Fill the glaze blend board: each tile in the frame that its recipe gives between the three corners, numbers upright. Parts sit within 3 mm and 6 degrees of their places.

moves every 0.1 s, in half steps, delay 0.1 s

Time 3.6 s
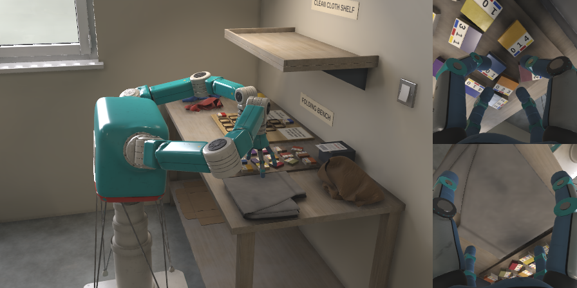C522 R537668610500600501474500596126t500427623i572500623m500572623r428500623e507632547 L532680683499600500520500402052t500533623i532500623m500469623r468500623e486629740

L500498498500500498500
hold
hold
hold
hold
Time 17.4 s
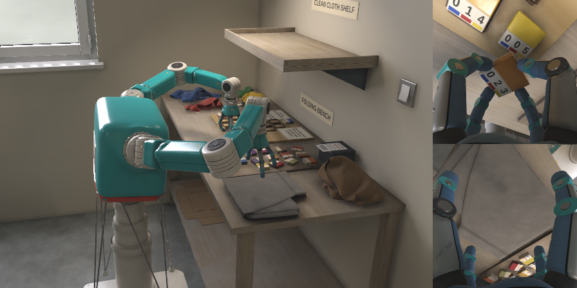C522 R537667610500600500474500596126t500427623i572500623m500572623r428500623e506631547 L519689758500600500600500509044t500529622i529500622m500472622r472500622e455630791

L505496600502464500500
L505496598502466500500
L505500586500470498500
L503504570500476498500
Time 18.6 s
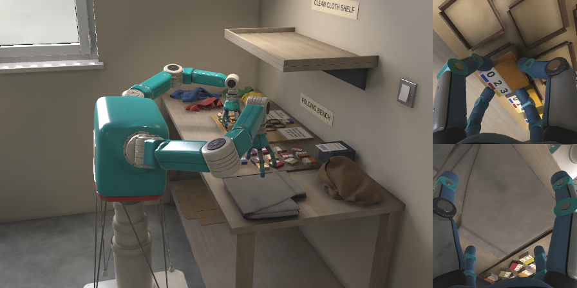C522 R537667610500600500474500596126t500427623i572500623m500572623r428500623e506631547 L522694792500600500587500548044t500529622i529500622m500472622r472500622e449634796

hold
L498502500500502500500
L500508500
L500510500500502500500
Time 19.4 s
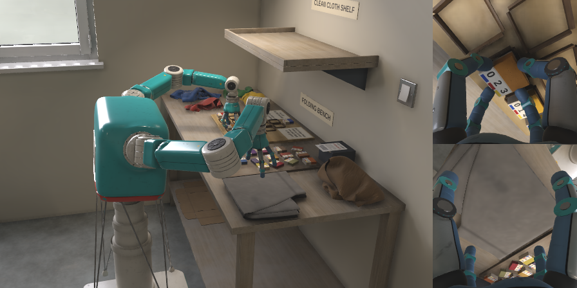C522 R537668610500600500474500596126t500427623i572500623m500572623r428500623e506631547 L522697793500600500588500547044t500529622i529500622m500472622r472500622e450636796

hold
hold
L498498500t500497499i494500498m500504499r505500498
Lt500501500i499500500m500501500r501500500
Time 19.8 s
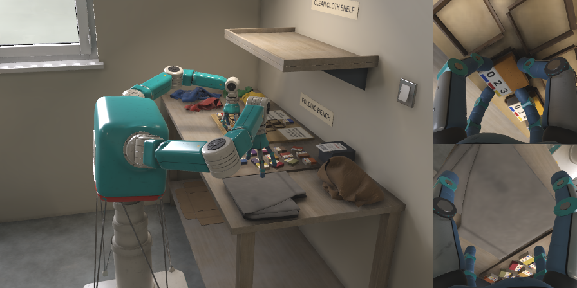C522 R537667610500600500474500596126t500427623i572500623m500572623r428500623e506631547 L522698793500600500588500547044t500529622i529500622m500471622r472500622e450636796

Lt500502500i502500500m500499500r499500500
L498492498t500503500i503500500m500497500r498500500
L498480500r498500500
L496466498r498500500
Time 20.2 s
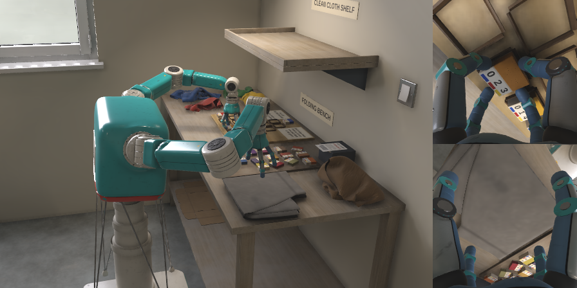C522 R537667610500600500474500596126t500427623i572500623m500572623r428500623e506631547 L522698793500600500588500547048t500531622i531500622m500470622r470500622e450636796

L482456490t500501500i502500500m500498500r497500500
L466454480500498498500t500502501i503500501m500497501r497500501
L444462465500496500500t500502501r497500501
L429470453500496500500t500502501
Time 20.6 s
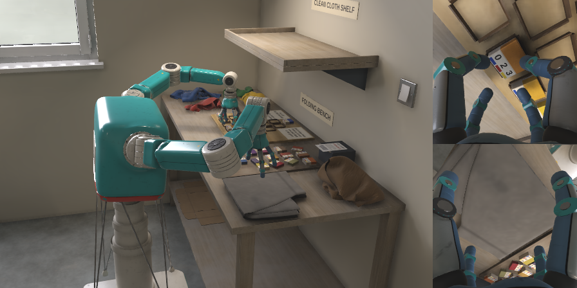C522 R537668610500600500474500596126t500427623i572500623m500572623r428500623e506631547 L518690791500600500588500548052t500533622i533500622m500468622r468500622e446632798

L417482447500494500500
L411494445500494500500m500499500r499500500e432480517
L409498443498494500500e434482513
L409498443498494502500e440490511
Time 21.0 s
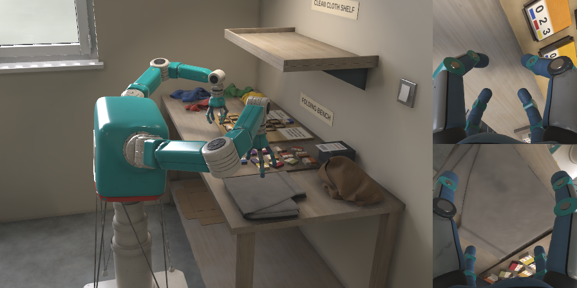C522 R537668610500600500474500596126t500427623i572500623m500572623r428500623e506631547 L501686779501600501586499551055t500534623i534500623m500466623r466500623e432627802

L415498447500496502500e448490507
L425500453500496502500
L446498465
L466498478498498500500
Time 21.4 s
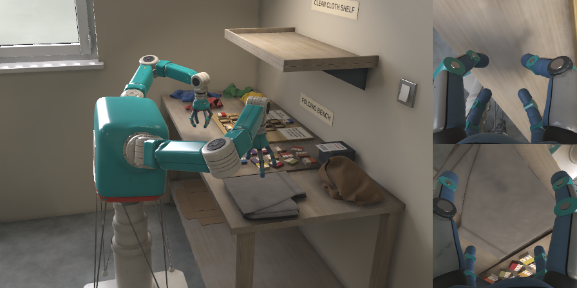C522 R537667610500600500474500596126t500427623i572500623m500572623r428500623e506631547 L482686768501600501584499555056t500534623i534500623m500465623r465500623e420625804

L484498490
hold
hold
hold
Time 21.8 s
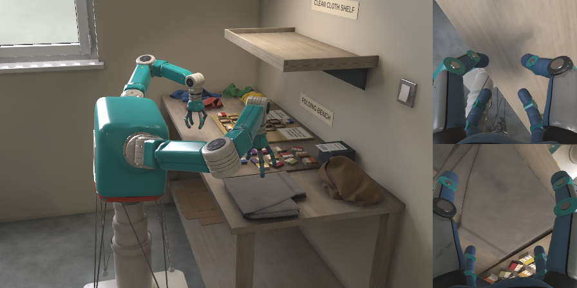C522 R537667610500600500474500596126t500427623i572500623m500572623r428500623e506631547 L478686765501600500583500555056t500534623i534500623m500465623r465500623e417625804

hold
B500500499
B496500491
B488500475
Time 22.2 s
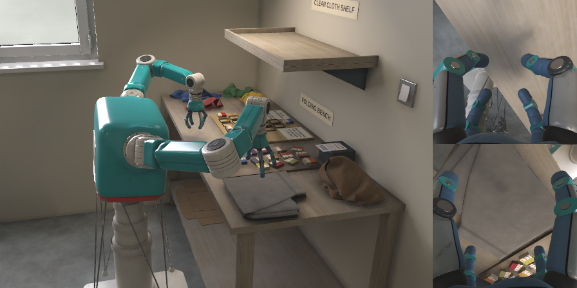C522 R536668610500600500474500596126t500427623i572500623m500572623r428500623e506631547 L478686765500600500583500555056t500534623i534500623m500465623r465500623e417625804

L496494496 B481500457
R492494496 B476499444
B473498435
L502500500 B472497429
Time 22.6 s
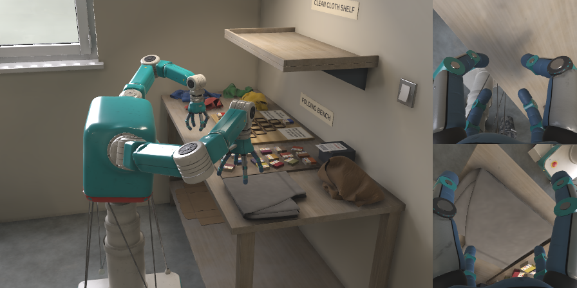C522 R518667593500600500486500599126t500427623i572500623m500572623r428500623e480631535 L481686755500600500590500544056t500534623i534500623m500465623r465500623e426625801

R500498498 B474496428
B480494433
B487493445
B494492464
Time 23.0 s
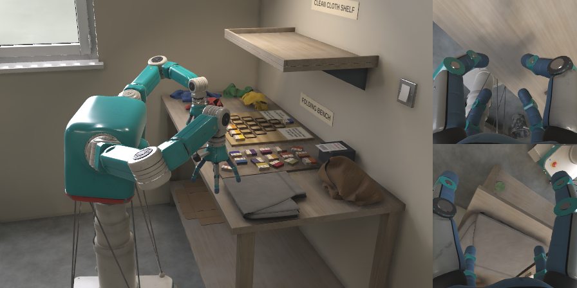C522 R501667580500600500499500600126t500427623i572500623m500572623r428500623e458631527 L483686745501600500594500533056t500534623i534500623m500465623r465500623e433625798

R500498504 B499491475
L500498502 B501490476
R500498500 B501490468
L496496500 B501489458
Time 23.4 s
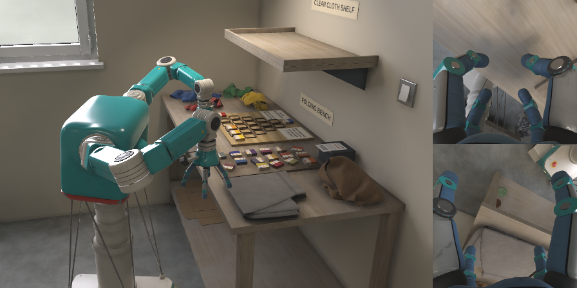C522 R494668573500600500507500600126t500427623i572500623m500572623r428500623e446631523 L490686739500600500597500525056t500534623i534500623m500465623r465500623e443625796

B502487448
B502486439
B503485432
R498496500 L500498500 B504483428
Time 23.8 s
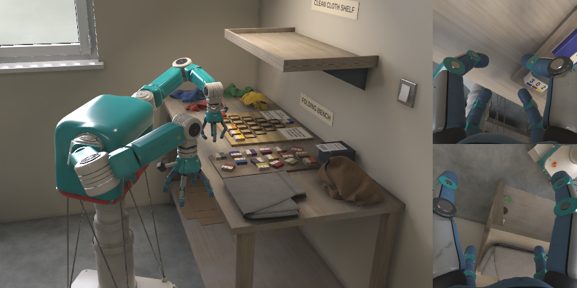C522 R478668559500600500523500597126t500427623i572500623m500572623r428500623e425631519 L501686723500600499600500509056t500534623i534500623m500465623r465500623e463625788

B504481429
L500498498 B503479432
B503476435
B503474437
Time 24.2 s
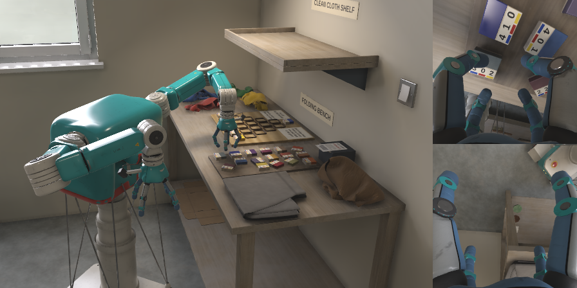C522 R455667545500600500545500589126t500427623i572500623m500572623r428500623e393631518 L515686699500600499599500486056t500534623i534500623m500465623r465500623e493625771

B503472442
B502470451
L500498502 B502468461
B501466469
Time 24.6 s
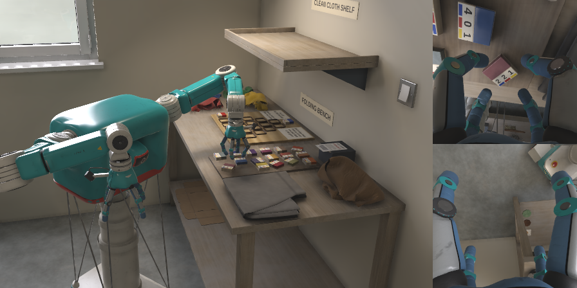C522 R433667536500600500562500579126t500427623i572500623m500572623r428500623e364631523 L523686675500600499594500466056t500534623i534500623m500465623r465500623e518625747

B501464481
L498498504 B500463490
R498496502 L496496504
hold
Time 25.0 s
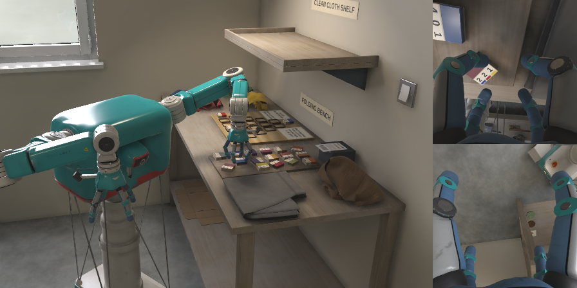C522 R429668534500600500565500576126t500427623i572500623m500572623r428500623e359631524 L524686670500600500593500463056t500534623i534500623m500465623r465500623e522625742

hold
hold
hold
hold
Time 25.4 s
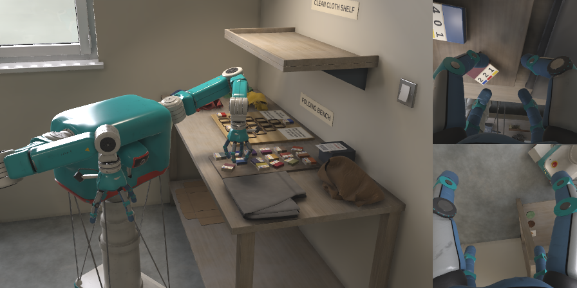C522 R430668534500600500565500576126t500427623i572500623m500572623r428500623e360631524 L524686670500600499593500463056t500534623i534500623m500465623r465500623e522625743

hold
L498498502t500499500i499500500m500501500r501500500 B500500500
L488504510
L476512520
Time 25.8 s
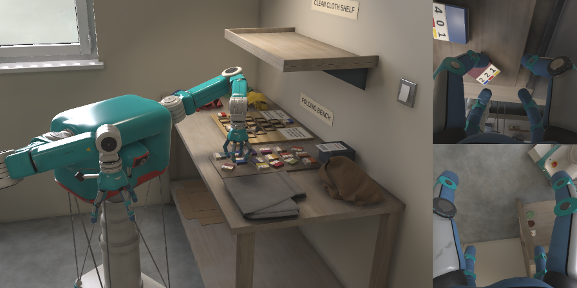C522 R431668534500600500564500577126t500427623i572500623m500572623r428500623e361631524 L524686671500600499593500464056t500534623i534500623m500465623r465500623e522625743

R494496502 L466516528
R494496502 L462518530
L474514522
L486508512
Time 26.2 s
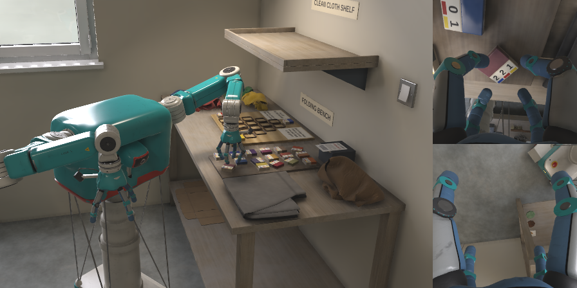C522 R430667534500600500564500577126t500427623i572500623m500572623r428500623e360631524 L517691676500600499593500463054t500534623i533500623m500466623r466500623e519625748

L492502506
L496498504502498500500
L498496504
R502498502
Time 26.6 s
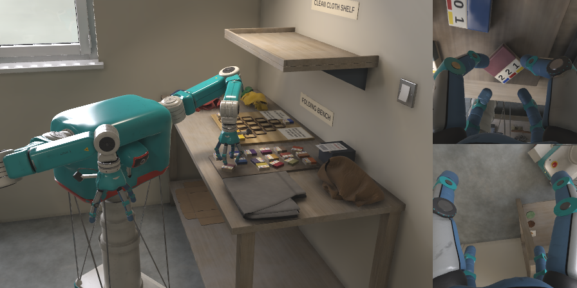C522 R429667535500600500565500576126t500427623i572500623m500572623r428500623e360631524 L516691678500600500593500464054t500534623i533500623m500466623r466500623e518625749

hold
L500500502
L498510502
L498522502
